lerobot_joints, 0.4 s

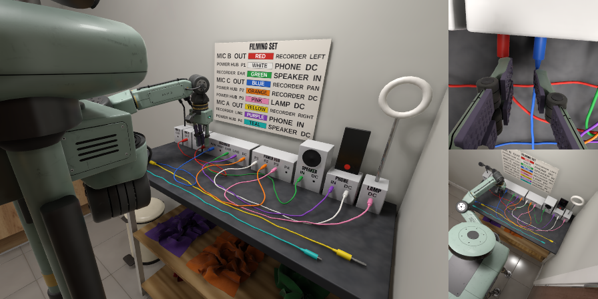R joints -76 102 75 98 -101 -97 -30, 702 213 928, 11 1 -99, 8 -100 0, 22. Torso joints 584. Base. Camera 59 -414 1252, 73 58 -37, 63 -78 3
{"j1.pos": -75.9, "j2.pos": 102.2, "j3.pos": 75.4, "j4.pos": 98.3, "j5.pos": -101.5, "j6.pos": -96.8, "j7.pos": -29.6, "grip.pos": 18, "t1.pos": 583.8, "forward.pos": 0.0, "left.pos": 0.0, "turn_left.pos": 0.0}

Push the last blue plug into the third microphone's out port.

{"j1.pos": -83.3, "j2.pos": 104.0, "j3.pos": 74.2, "j4.pos": 99.6, "j5.pos": -102.9, "j6.pos": -98.1, "j7.pos": -40.8, "grip.pos": 18, "t1.pos": 583.7, "forward.pos": 0.0, "left.pos": 0.0, "turn_left.pos": 0.0}
